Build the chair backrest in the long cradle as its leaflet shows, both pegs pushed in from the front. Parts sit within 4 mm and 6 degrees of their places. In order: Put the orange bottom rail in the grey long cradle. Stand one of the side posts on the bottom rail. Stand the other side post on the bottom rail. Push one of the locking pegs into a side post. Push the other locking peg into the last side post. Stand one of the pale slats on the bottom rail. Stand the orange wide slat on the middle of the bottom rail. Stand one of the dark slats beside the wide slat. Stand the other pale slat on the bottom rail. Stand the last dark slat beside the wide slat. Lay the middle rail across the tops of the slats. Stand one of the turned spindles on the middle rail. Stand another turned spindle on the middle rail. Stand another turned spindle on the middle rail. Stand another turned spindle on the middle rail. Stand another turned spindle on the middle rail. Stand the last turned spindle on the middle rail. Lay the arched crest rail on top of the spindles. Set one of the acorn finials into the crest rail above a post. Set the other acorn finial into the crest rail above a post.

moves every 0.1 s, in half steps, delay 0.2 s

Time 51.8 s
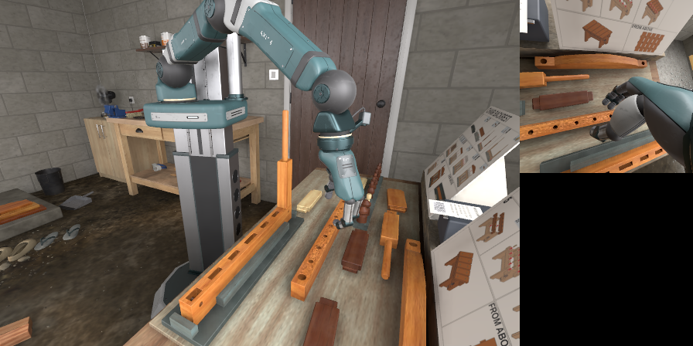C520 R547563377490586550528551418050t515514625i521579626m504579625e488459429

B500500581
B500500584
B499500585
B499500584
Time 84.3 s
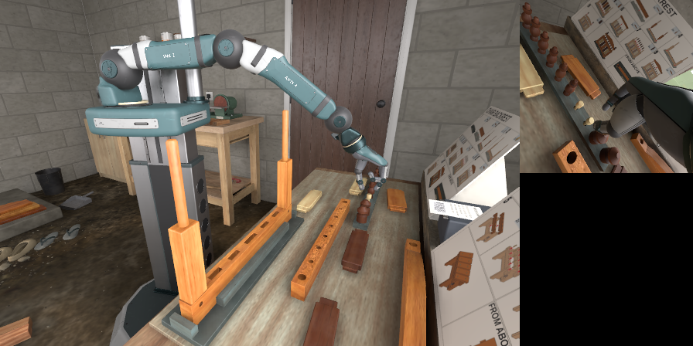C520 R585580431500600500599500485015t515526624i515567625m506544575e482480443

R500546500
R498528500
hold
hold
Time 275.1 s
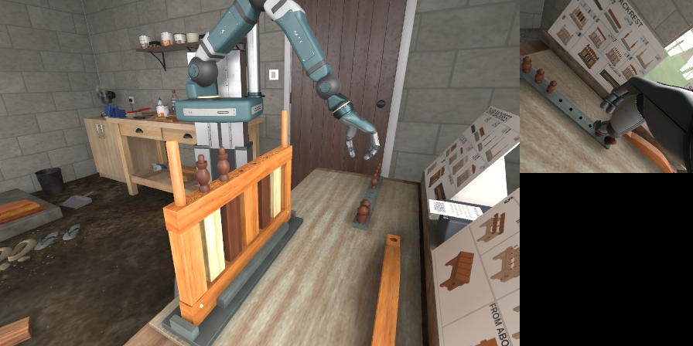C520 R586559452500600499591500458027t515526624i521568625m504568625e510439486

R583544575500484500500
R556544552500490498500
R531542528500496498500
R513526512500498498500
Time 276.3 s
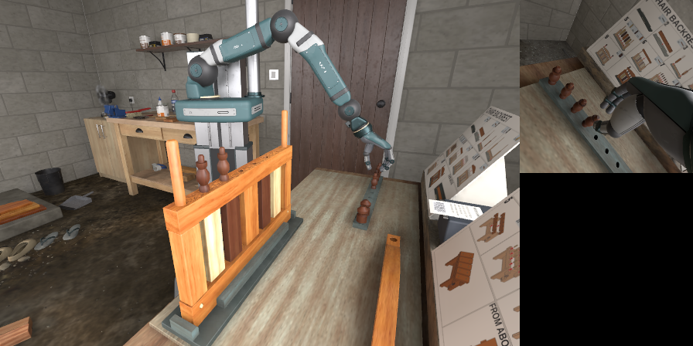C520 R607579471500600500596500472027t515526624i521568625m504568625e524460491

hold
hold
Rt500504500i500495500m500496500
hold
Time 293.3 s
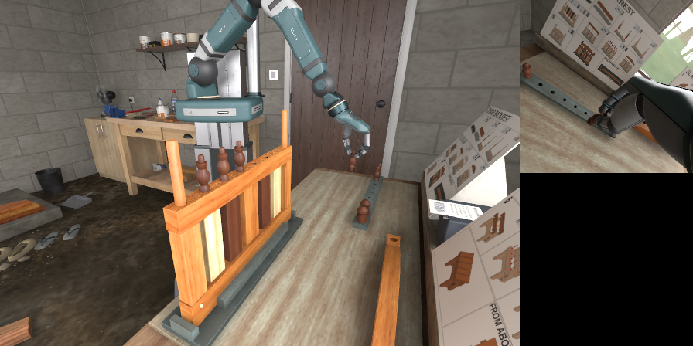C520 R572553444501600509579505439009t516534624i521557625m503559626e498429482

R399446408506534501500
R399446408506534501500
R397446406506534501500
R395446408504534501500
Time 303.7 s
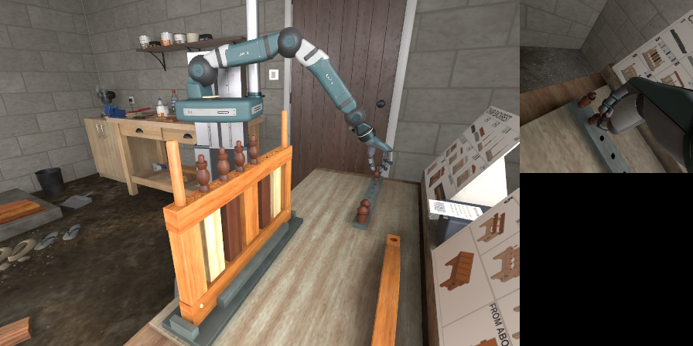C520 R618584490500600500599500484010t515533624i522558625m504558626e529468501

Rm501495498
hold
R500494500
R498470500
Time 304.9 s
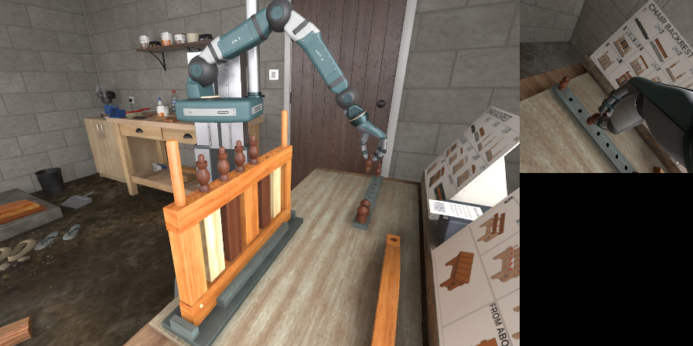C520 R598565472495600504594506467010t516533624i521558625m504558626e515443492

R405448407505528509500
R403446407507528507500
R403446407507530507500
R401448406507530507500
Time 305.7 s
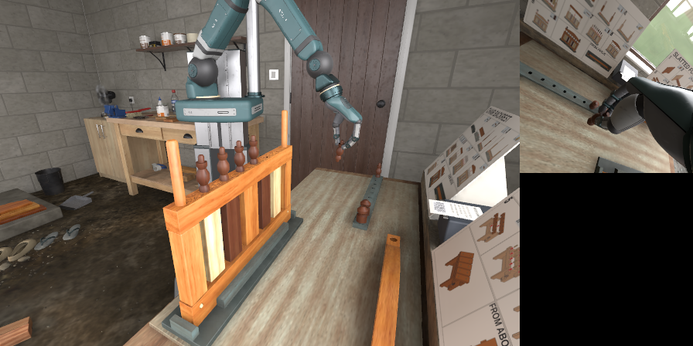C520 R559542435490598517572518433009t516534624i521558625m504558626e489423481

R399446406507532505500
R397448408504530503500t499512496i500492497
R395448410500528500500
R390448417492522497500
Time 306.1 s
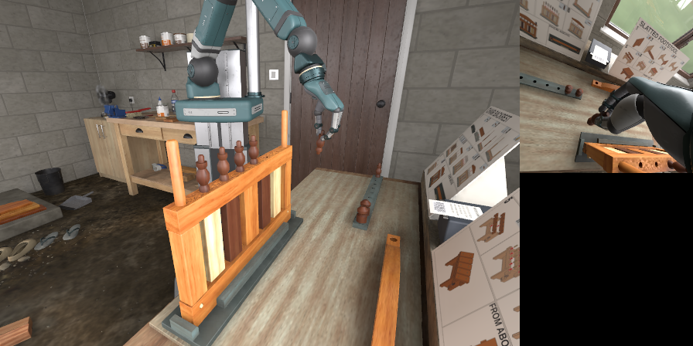C520 R539531417492597524553524419009t516534624i521558625m504558626e477418478

R387450425482516496500
R387458439472510494500
R397472452466506496500
R427500470474502497500
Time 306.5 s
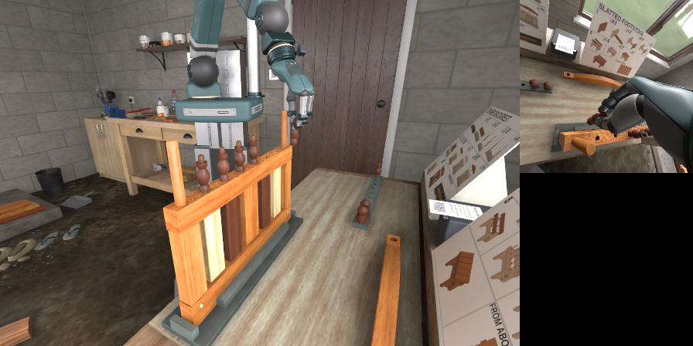C520 R517521401498599517541516410009t515534624i521557625m503558626e465413480

R458522482484500500500
R481524489494500501500t500510497i499495498m501494497
R493510495t499508498i499497499
hold
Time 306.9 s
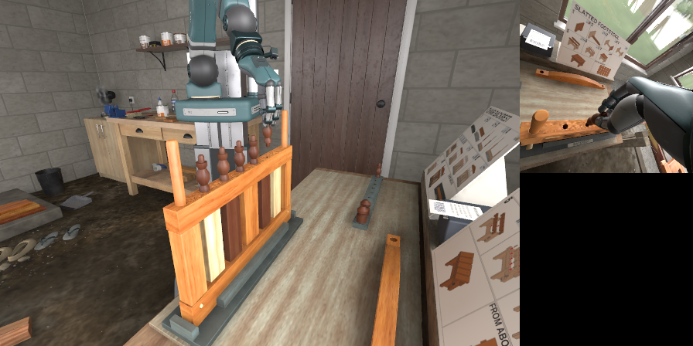C520 R505521395500600500540500408009t515534624i521557625m504558626e462412481

hold
Rt500510497m500495498
hold
R500500500
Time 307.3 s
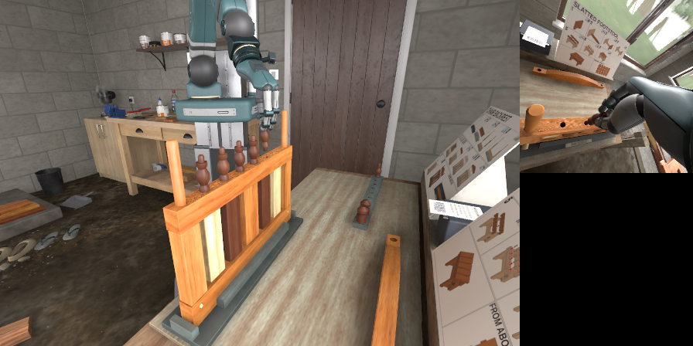C520 R504522394500600500540500408010t514533624i521557625m504558626e462412480

R500500498
R500502498
hold
hold
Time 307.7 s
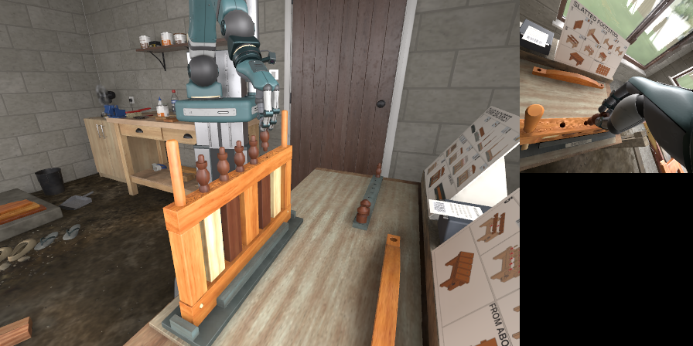C520 R504522394500600501540500408010t514533624i521557625m503558626e462412480

hold
R502508502497494504500
R504516503495488505500
R504514503496492503500
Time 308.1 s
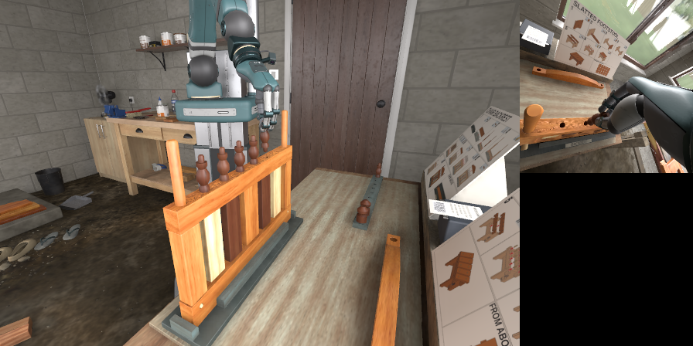C520 R504523394499600500542500409010t514533624i521557625m503558626e462412480

hold
hold
hold
R500508500
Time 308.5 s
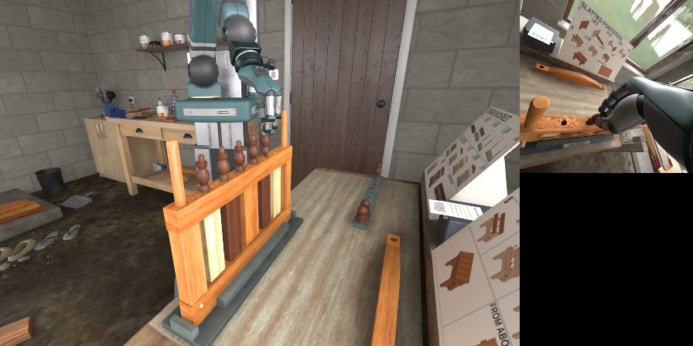C520 R505525394498600498545499411010t514533624i521557625m503558626e463413479

R500516500
hold
R500504500
hold
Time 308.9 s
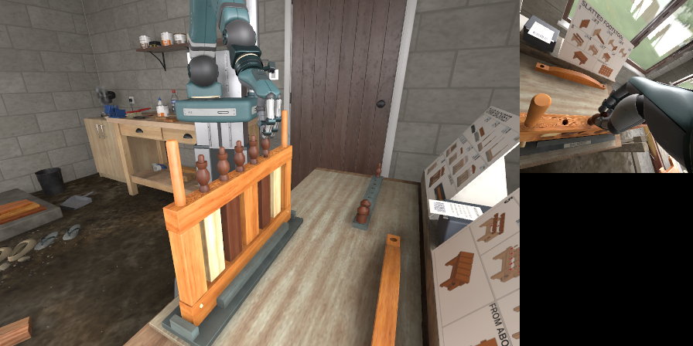C520 R505527394498600498545499411010t514533624i521557625m503558626e463414478

hold
R500506498500498502500
R500512498t500507498i500497499m501496498
Rt500502500i500499500m500499500
Rt500499500i500501500m500501500
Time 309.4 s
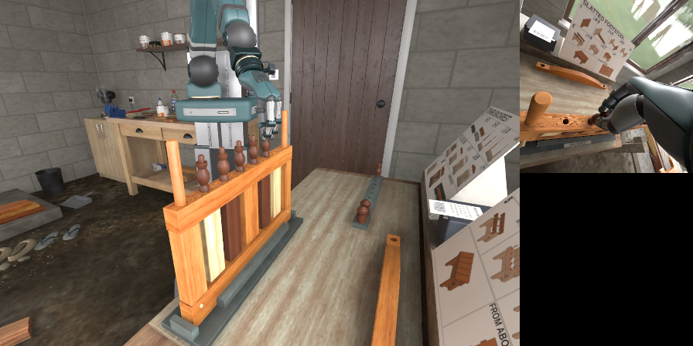C520 R505528394497600498546500411010t514533624i521557625m503558626e464414477

Rt500497500i500503500m500503500
Rt500495500i500505500m500505500
R500502500t500488500i500514500m500510499
Rt501491500i500511500m500511499
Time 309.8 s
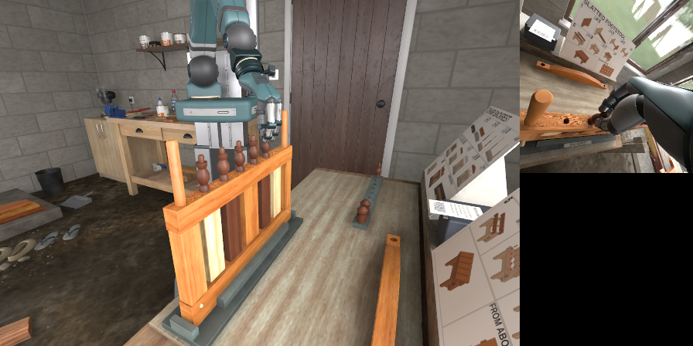C520 R505528394497600498546500411016t514530624i521560625m504561626e464414477

Rt501495500m501508499
Rm501503500
hold
hold
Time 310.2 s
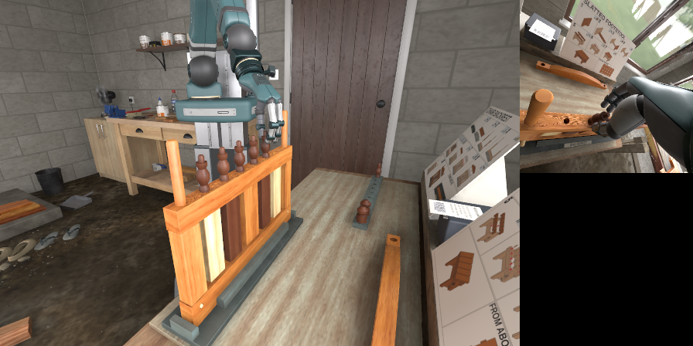C520 R505529394497600498546500411034t515522625i521571625m504571625e464414477

hold
R500472500
R506446503502500500500t500504500i500497500m500497500
R528442516510500499500t500505499i500499500m500499500
R555460527518500500500t500503500i500497500m500497500
R584498539526498501500t500504499m500499500
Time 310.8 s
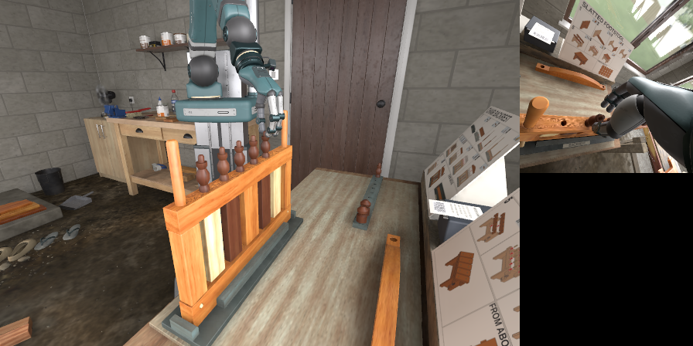C520 R506522395497600499546501411031t515524625i521570625m504570625e463412481

R604536552530496504500t500500501m500498500
R611552565524492503500t500504500i500498500
R609550575514486502500t500499500i500500501
R604546586506478501500t500499500
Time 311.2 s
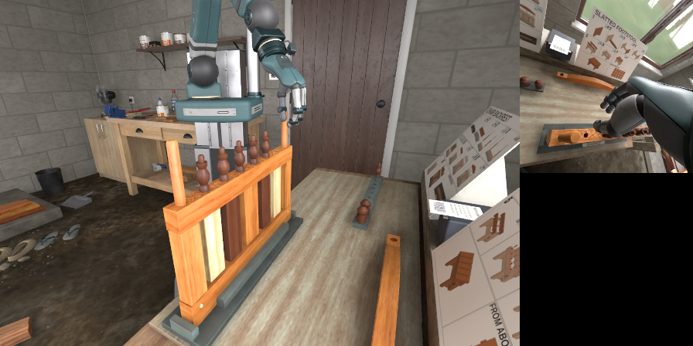C520 R524523405495598518547518414026t515527624i521568625m504568625e471416478

R601542590500474500500i500501500
R601542594496470497500
R600542596495468495500
R598540598493468495500
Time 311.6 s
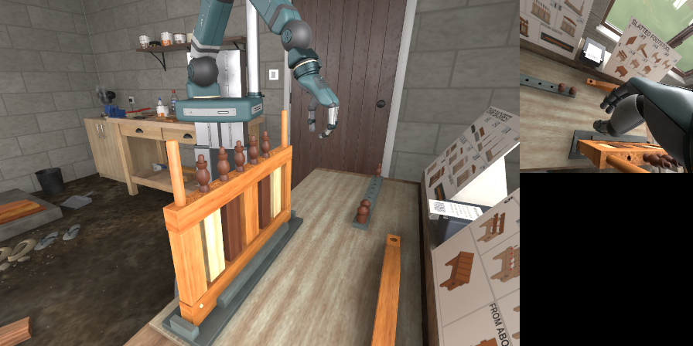C520 R545533422491597520561522424026t515526624i521568626m504568625e483420480

R596540599493468493500
R596540599493468493500
R598540600495470493500
R598542598495470493500
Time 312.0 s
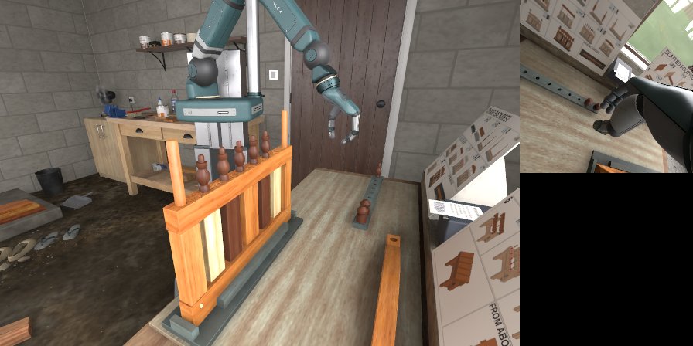C520 R564542442490599514578516439027t515526624i521568625m504568625e494424485

R596542597495470493500
R596540597495472491500
R596540597495474491500
R596542599495474491500
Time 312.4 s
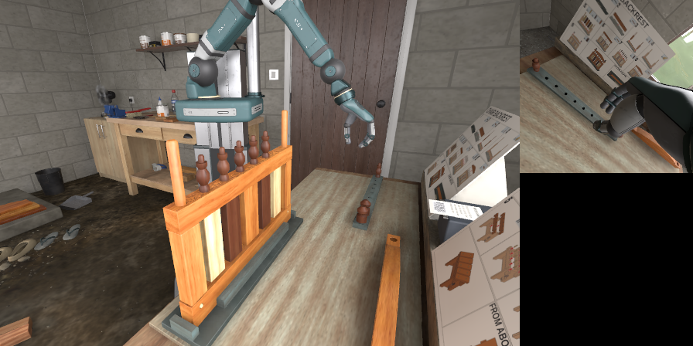C520 R585551461491599508590512457027t515526624i521568625m504567625e507433491

R594542597495474491500
R594540597495476491500
R592540595495476491500
R587540588497480492500
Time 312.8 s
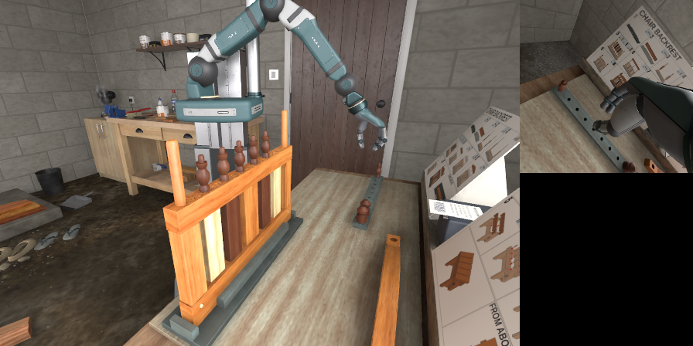C520 R605560481495600503597506474027t515526624i521568625m504567625e519445499

R575542576497484492500
R550542551497488494500
R527540528499494496500
R511524509
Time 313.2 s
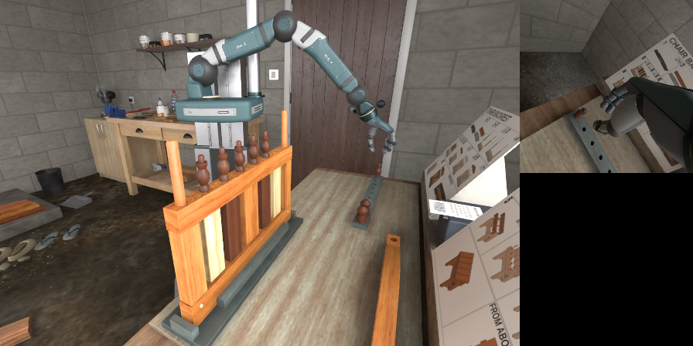C520 R621568498499600500599501488027t515526624i521568625m504567625e527460505

hold
hold
R498500502
R500504502
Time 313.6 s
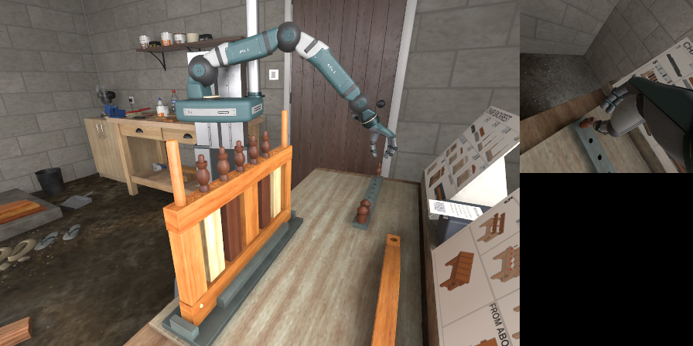C520 R624573500500600500599500490027t515526624i521568625m504567625e528463506

R500524500
R500544500498498498500
R500552500
R500548502
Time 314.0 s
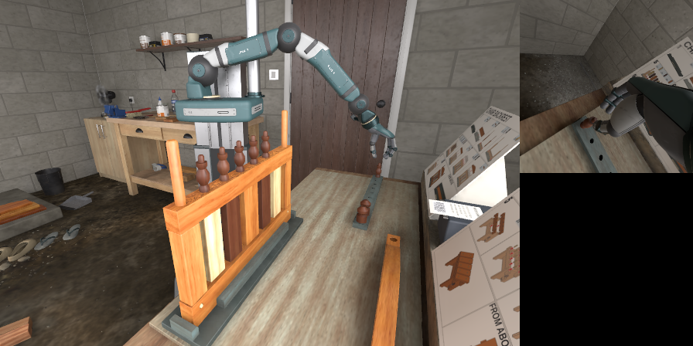C520 R624576500500600500599500490027t515526624i521568625m504567625e529467506

R500528502
R500510500
hold
Rt500505500i500495500m500495500
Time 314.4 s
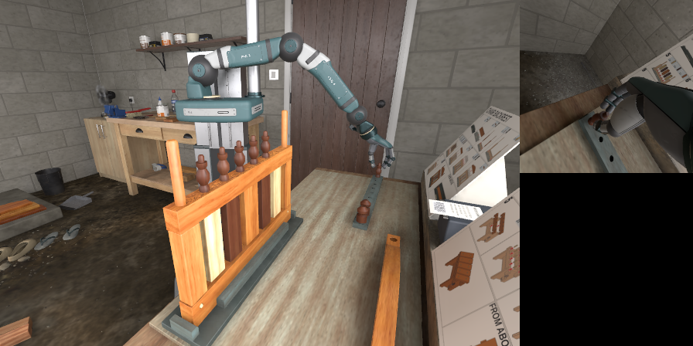C520 R624584500501600500600499490027t515526624i521568625m504567625e530472506

hold
Rt500505500i500495500m500495500
Rt500505500i500495500m500495500
Rt500504500i500495500m500495500
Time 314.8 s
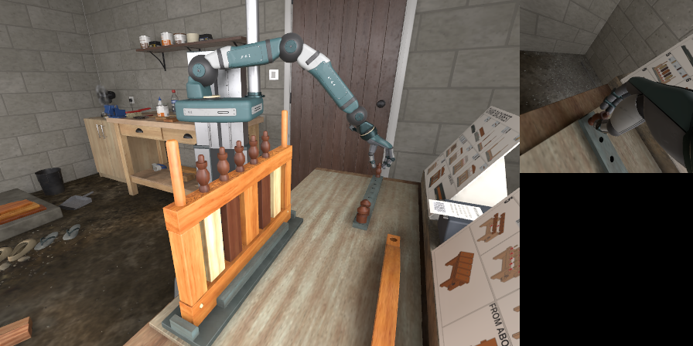C520 R624584500501600500600499490019t515530624i521564625m504563625e530472506

Rt500505500i500495500m500495500
Rt500499500i500495500m500500499
Rt500502499i500499499m500499499
Rt500508498i500497499m500497499
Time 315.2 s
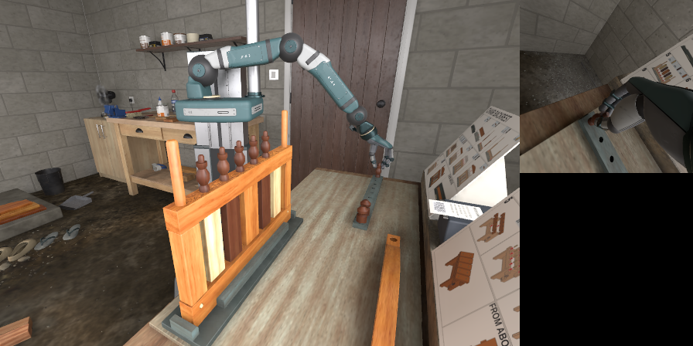C520 R624584500501600500600499490012t515533625i521559626m504560626e530472506

Rt501514496i499495498m500496499
Rt501511497
Rm500495498
Ri500494498
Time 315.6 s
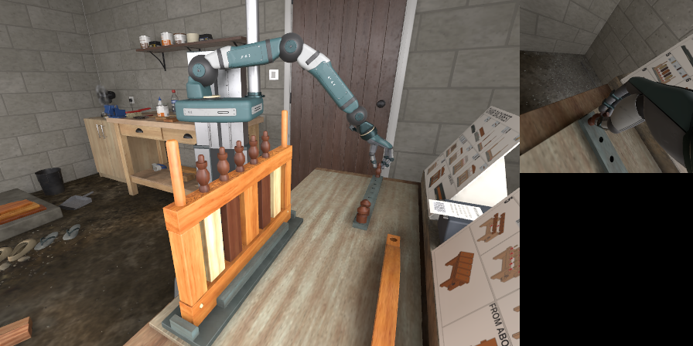C520 R624584500501600500600499490010t515534624i521559625m504560626e530472506

hold
hold
hold
hold
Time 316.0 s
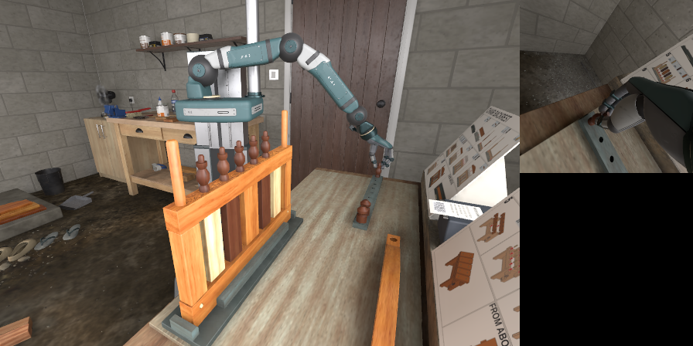C520 R624584500501600500600499490010t516534624i521558625m504560626e530472506

R498498502
hold
hold
hold
R496468497
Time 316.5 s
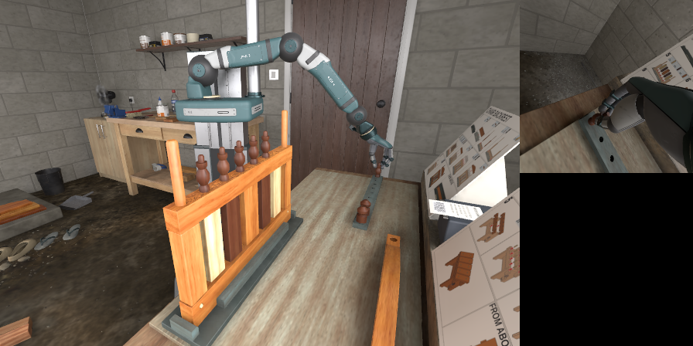C520 R624584500501600500600499490010t516534624i521558625m504560626e530471506

R489438491500502502500
R459430460500506502500
R426436430499512504500
R409440411499514504500
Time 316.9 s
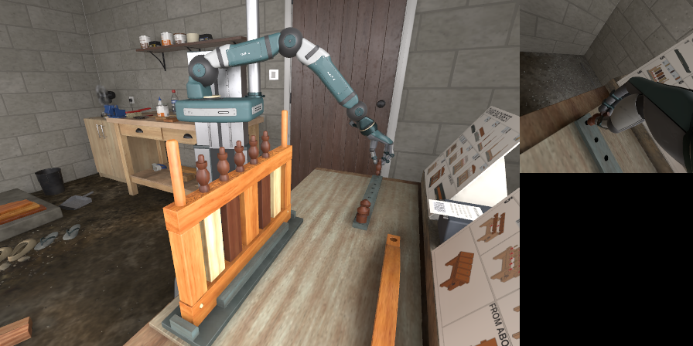C520 R622576499500600499599500490010t516534624i521558625m504560626e527461504

R405442409497516504500t500511497i499493498m501494498
R405444409497516504500t500512496i499493497
R406444405497516506500t500513496i499492497
R406442405499518506500i499493497m500494497
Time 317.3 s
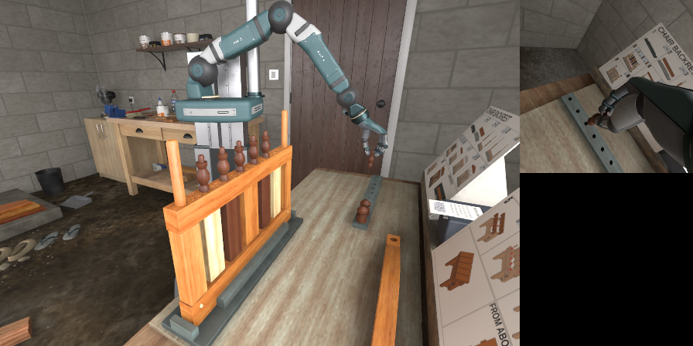C520 R603563481499600499598501479010t516534624i521558625m504560626e516443497

R404442405499520506500
R404442405499520506500
R404444403499520506500
R404444403499522504500
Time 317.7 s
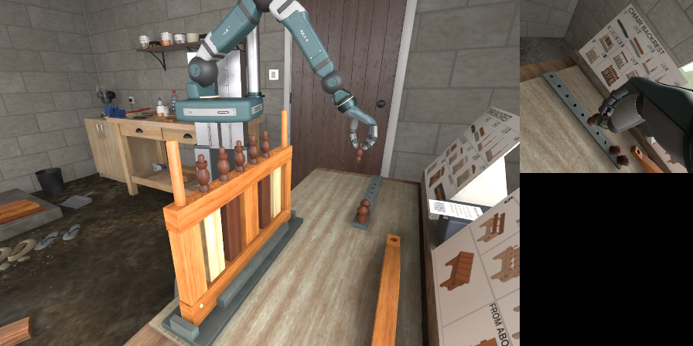C520 R583551462496600498594503466009t515534624i521557625m504559625e503429490

R404442403499522504500
R402442402499522506500
R402442402499524506500
R402442402499524504500
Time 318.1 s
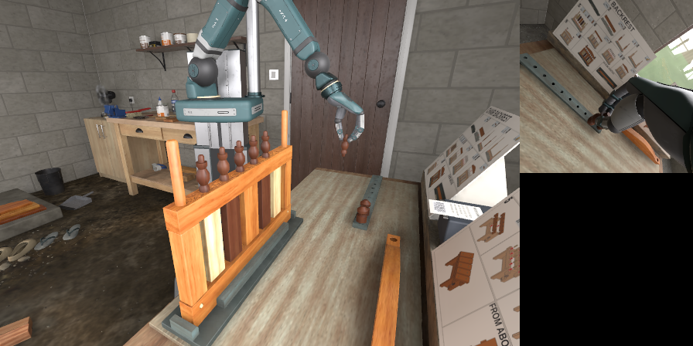C520 R564539443493600499587506452009t515534624i521557625m504559625e488420486

R402444402499524504500
R402442402501524506500
R400442402501526504500
R395444406500528502500
